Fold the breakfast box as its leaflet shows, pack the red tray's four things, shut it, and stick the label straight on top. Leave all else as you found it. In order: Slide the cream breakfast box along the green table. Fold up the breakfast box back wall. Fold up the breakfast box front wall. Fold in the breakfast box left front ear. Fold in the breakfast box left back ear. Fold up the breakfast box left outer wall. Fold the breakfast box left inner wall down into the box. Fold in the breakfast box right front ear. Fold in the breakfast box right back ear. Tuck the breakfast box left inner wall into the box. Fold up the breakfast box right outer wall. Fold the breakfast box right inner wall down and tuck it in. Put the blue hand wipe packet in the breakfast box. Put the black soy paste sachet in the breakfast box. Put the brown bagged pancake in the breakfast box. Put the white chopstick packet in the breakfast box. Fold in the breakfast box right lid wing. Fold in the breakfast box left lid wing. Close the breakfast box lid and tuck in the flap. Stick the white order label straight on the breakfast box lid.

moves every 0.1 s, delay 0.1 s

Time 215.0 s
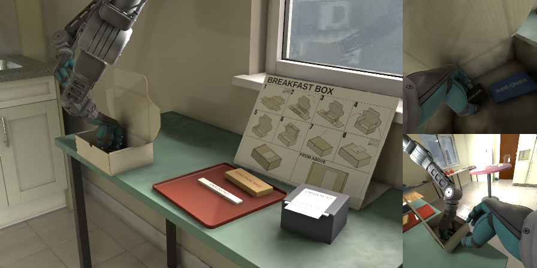C520 R392585609562572470458499409036t515521625i524572625m506572625r490540566e430495677 L424632570500600501439501421040t515483624i521428625m504429625r487432621e446532494

L500501500
hold
hold
Lt500493499i500503500
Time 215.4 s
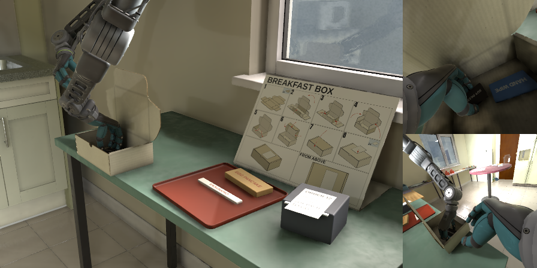C520 R392585609562572470458499409036t515521625i524572625m506572625r490540566e430495677 L424633570500600501439501421040t515483624i521428625m504429625r487432621e447532494

Lt500498500i500501500m500501500
Lt500501500i500499500m500499500r500499500
Lt500503500i500497500m500497500r500496500
Lt500505500i500495500m500495500r500494500
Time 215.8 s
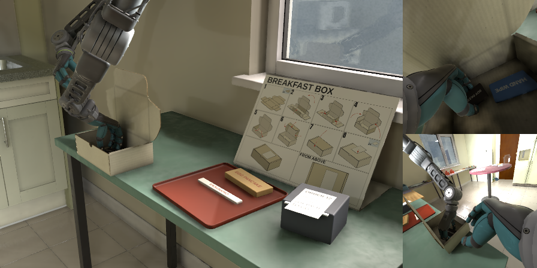C520 R392585609562572470458499409036t515521625i524572625m506572625r490540566e430495677 L424633570500600501439501421042t515484624i521427625m504428625r487432621e447532494

Lt500511500i500488500m500486500r500487501
Lt500507500i500490500m500488500r500487500
Lm500492500r500489500
hold
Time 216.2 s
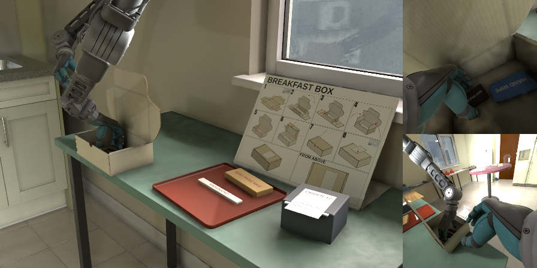C520 R392585609562572470458499409036t515521625i524572625m506572625r490540566e430495677 L424633570500600501439501421063t515493624i521416625m504415625r487418622e447532494

Lt500499500r500497500
hold
L500499500
L500498500e504503499
L501492499e507504494
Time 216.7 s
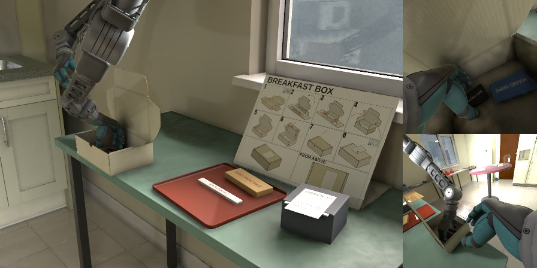C520 R392585609562572470458499409036t515521625i524572625m506572625r490540566e430495677 L424632570500600501439501421063t515492624i521415625m504414625r487414622e448533494

L502484498e509504488
L501475497e510504482
L502469495e512505479
L506467488e511502472
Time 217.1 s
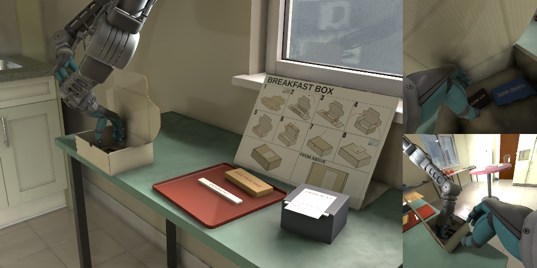C520 R392586609562572470458499409036t515521625i524572625m506572625r490540566e430495677 L425624570500600501439501421063t515492624i521415625m504414625r487414622e451534489

L511470481
L517478472
L523486466500501500500
L529493462500502500500
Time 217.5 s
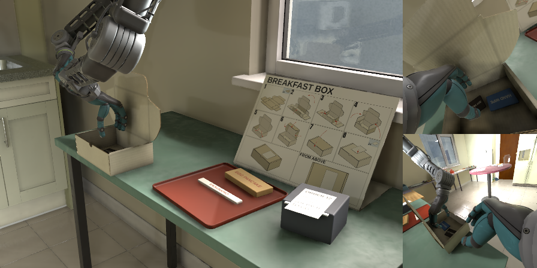C520 R392585609562572470458499409036t515521625i524572625m506572625r490540566e430495677 L431613560500600501439501421063t515492624i521415625m504414625r487414622e456534475

L531497460500503499500
L531500460500504499500
L531500460500504500500
L532500461499503500500
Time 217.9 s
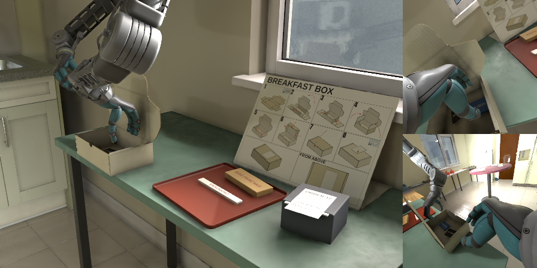C520 R392585609562572470458499409036t515521625i524572625m506572625r490540566e430495677 L444611543500600501435501424063t515492624i521415625m504414625r487414622e466531458

L532501461499503500500
L532501462500503499500
L533501463500504499500
L536502471500504500500
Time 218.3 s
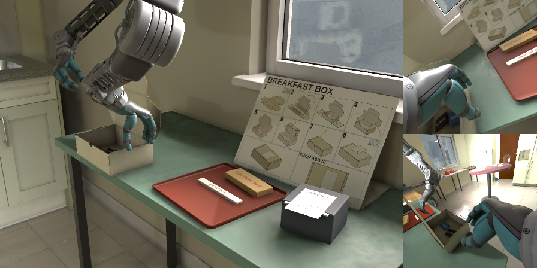C520 R392585609562572470458499409036t515521625i524572625m506572625r490540566e430495677 L459611527501600501432501427063t515492624i521415625m504414625r487414622e478525445

L540503481500505500500
L545504492500505500500
L548505499500505500500e518496495
L550506502500506500500e517498498
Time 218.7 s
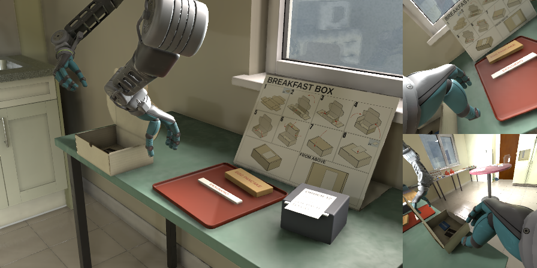C520 R392585609562572470458499409036t515521625i524572625m506572625r490540566e430495677 L477612520500600501427501432063t515492624i521415625m504414625r487414622e490520438

L549506502499506500500
L550506503500506500500
L550506503500505500500
L550506503500505500500
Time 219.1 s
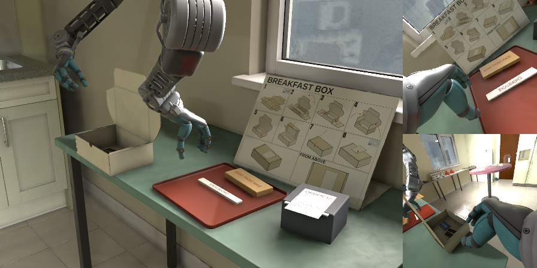C520 R392585609562572470458499409036t515521625i524572625m506572625r490540566e430495677 L499615521500600501421501439063t515492624i521415625m504414625r487414622e498519437

L550506503500506499500
L548507499500505499500
L545508495500504500500
L540511487500503500500
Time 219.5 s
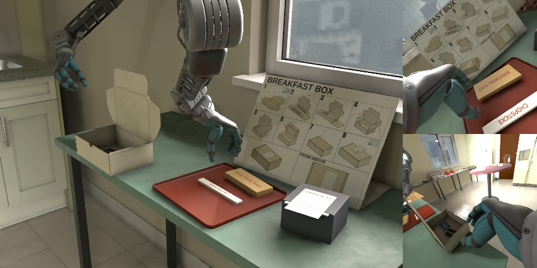C520 R392585609562572470458499409036t515521625i524572625m506572625r490540566e430495677 L520617521501600501417501445063t515492624i521415625m504414625r487414622e506519439

L533512482500502500500
L522511481
L514508486
L506504493
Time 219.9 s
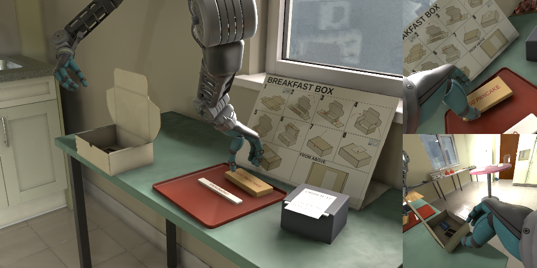C520 R392586609562572470458499409036t515521625i524572625m506572625r490540566e430495677 L533622514501600501415501447063t515492624i521415625m504414625r487414622e511516438

hold
hold
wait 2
L502505497t500503500i500497500m500497500r500497500
L504510493
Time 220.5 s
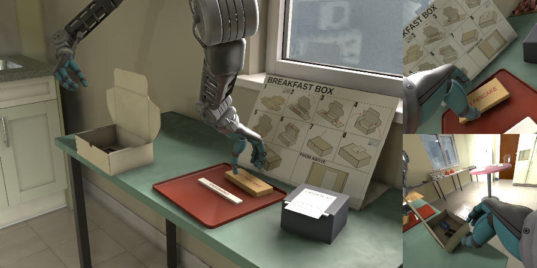C520 R392585609562572470458499409036t515521625i524572625m506572625r490540566e430495677 L534623513501600501415501447063t515492624i521415625m504414625r487414622e512515438

L503514494i500497500
L502515496
L499511498
L497505497
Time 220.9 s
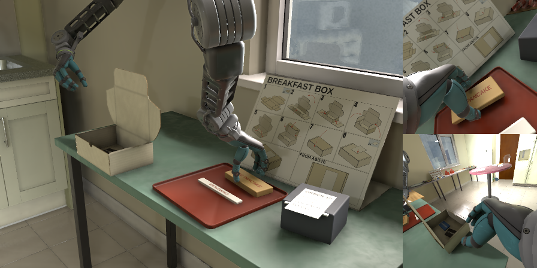C520 R392585609562572470458499409036t515521625i524572625m506572625r490540566e430495677 L535628511501600501415501447068t515495624i521411625m504411625r487411622e511517439

L493502496
L492501495
L491500495
L492500495
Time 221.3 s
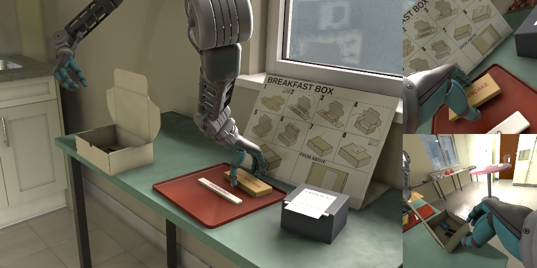C520 R392585609562572470458499409036t515521625i524572625m506572625r490540566e430495677 L533630509501600501415501447069t515495624i521411625m504411625r487411622e510517439

L495502496
L498504498
L499504500
L500504500
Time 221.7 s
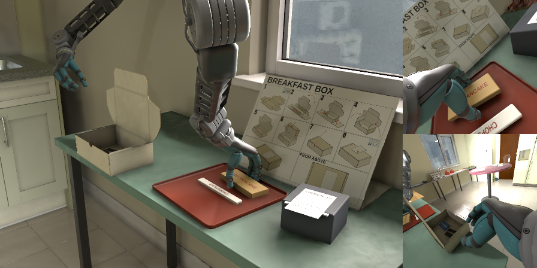C520 R392585609562572470458499409036t515521625i524572625m506572625r490540566e430495677 L530630508501600501415501447069t515495624i521411625m504411625r487411622e508517438

L500503500
hold
hold
hold
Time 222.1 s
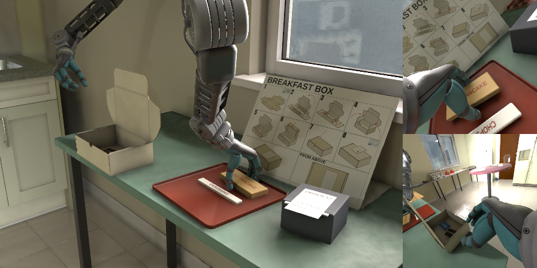C520 R392585609562572470458499409036t515521625i524572625m506572625r490540566e430495677 L530632508501600501415501447069t515495624i521411625m504411625r487411622e508518439

Lt500495500i500505500m500505500r500505500
hold
Lt500495500i500505500m500505500r500505500
Lt500495500i500505500m500505500r500505500
Lt500496500i500505500m500505500r500505500
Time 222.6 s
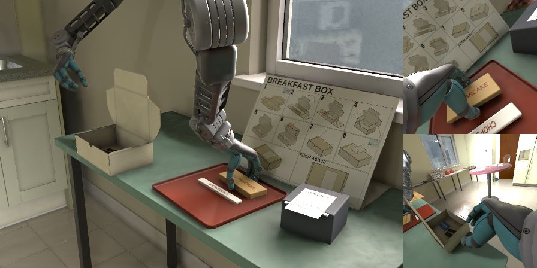C520 R392585609562572470458499409036t515521625i524572625m506572625r490540566e430495677 L530631508501600501415501447059t515490624i521416625m504416625r487416622e508518439

Lt500496500i500505500m500505500r500505500
Lt500498500i500501500m500500499r500505500
Lt500493500i500502500m500500499r500501500
Lt500490500i500503500m500501500
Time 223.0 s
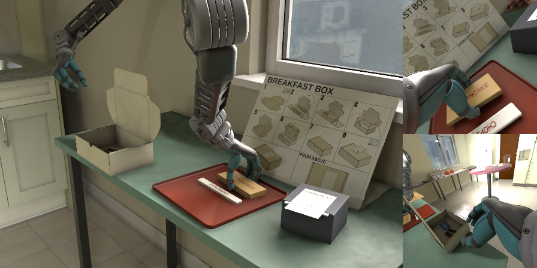C520 R392585609562572470458499409036t515521625i524572625m506572625r490540566e430495677 L530631508501600501415501447056t515490624i521419625m504419625r487420622e508518439

Lt500490499m500502500
Li500505500m500503500r501501500
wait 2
L500496500
L499490501
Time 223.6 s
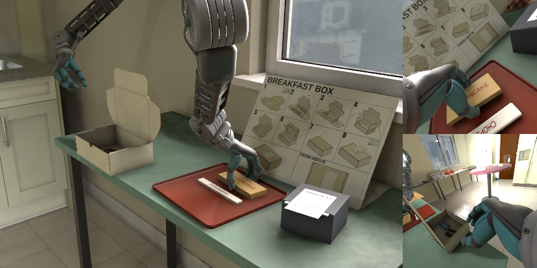C520 R392585609562572470458499409036t515521625i524572625m506572625r490540566e430495677 L530631508501600501415501447054t515488624i521419626m504419625r488419622e508518439

L496482505
L491476510
L481473514
L471474516500499500500
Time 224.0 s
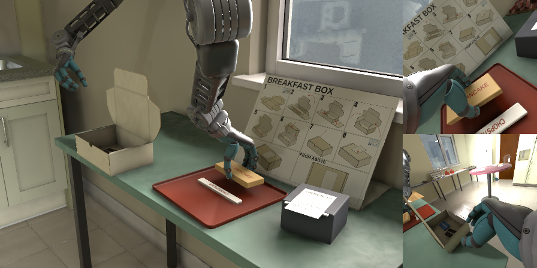C520 R392585609562572470458499409036t515521625i524572625m506572625r490540566e430495677 L527623511501600501415501447054t515488624i521419626m504419625r488419622e509515437

L462480512500498500500
L456486508500497500500
L452490504500496500500
L450492503500496500500
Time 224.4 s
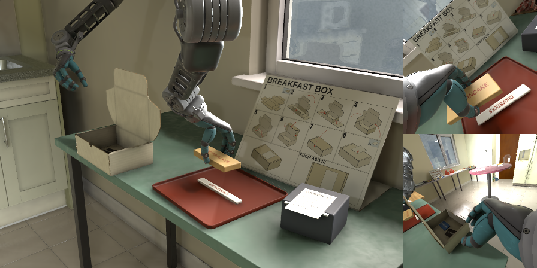C520 R392585609562572470458499409036t515521625i524572625m506572625r490540566e430495677 L510615515501600501417501444054t515488624i521419626m504419625r488419622e505515435

L449493502500497500500
L449493503500497500500
L449493502500496500500
L450494502500496500500
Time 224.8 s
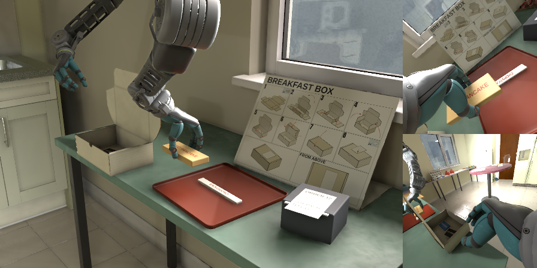C520 R392585609562572470458499409036t515521625i524572625m506572625r490540566e430495677 L488612516501600501420501440054t515488624i521419626m504419625r488419622e495517435

L451494505500497500500
L453494511500497500500e470507508
L457496519
L462498528500499501500
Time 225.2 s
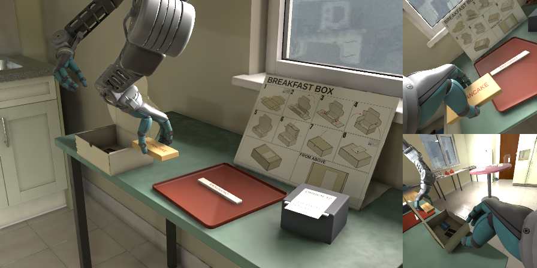C520 R392586609562572470458499409036t515521625i524572625m506572625r490540566e430495677 L467610520501600501423502436054t515488624i521419626m504419625r488419622e484519438

L466499536
L468500539
L468500540
L469500541
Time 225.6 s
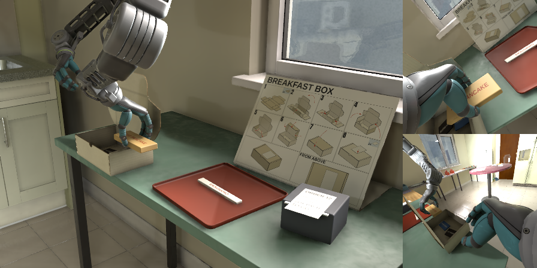C520 R392585609562572470458499409036t515521625i524572625m506572625r490540566e430495677 L452610535501600501423501436054t515488624i521419626m504419625r488419622e470526449

L469500541
L470503540500499500500
L473509538
L477515535
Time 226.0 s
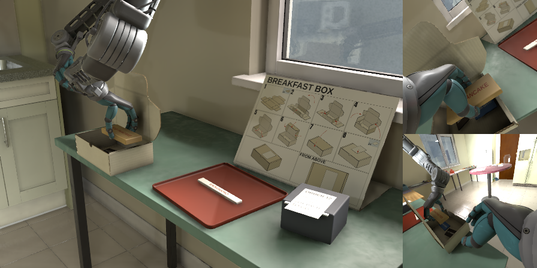C520 R392585609562572470458499409036t515521625i524572625m506572625r490540566e430495677 L438611552501600500424501435054t515488624i521419626m504419625r488419622e458532465

L483525526
L489533517
L496533508
L499528502
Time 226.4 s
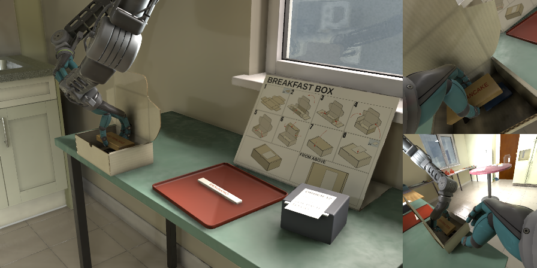C520 R392585609562572470458499409036t515521625i524572625m506572625r490540566e430495677 L432623562501600500424501435054t515488624i521419626m504419625r488419622e453534482

L500519499e506504513
L500510500e507504509
hold
hold
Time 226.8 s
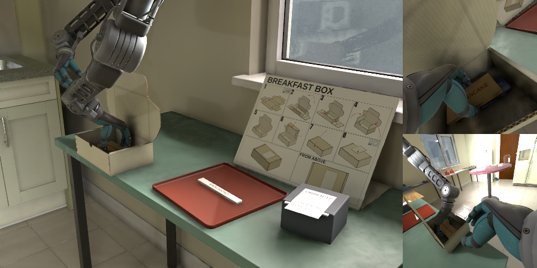C520 R392586609562572470458499409036t515521625i524572625m506572625r490540566e430495677 L432630562501600500424501435054t515488624i521419626m504419625r488419622e455536489

L500500499500500500500
hold
Lt499493500i500504500r499501500
Lt500498500i500501500m500501500r500501500
Lt500501500i500499500m500499500r500499500
Lt500503500i500496500m500496500r501496500
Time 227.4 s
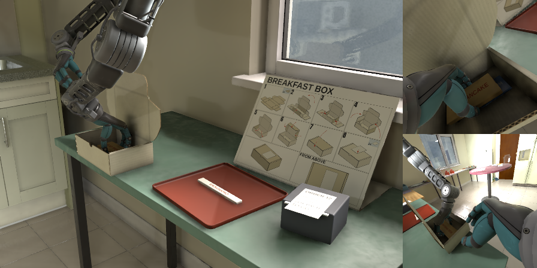C520 R392585609562572470458499409036t515521625i524572625m506572625r490540566e430495677 L432630562501600500424501435055t515489624i521419626m504419625r487419622e455536489

Lt500505500i500495500m500494500r500494500
Lt500507500i500493500m500492500r500492500
Lm500492500
Lt500503500m500494500
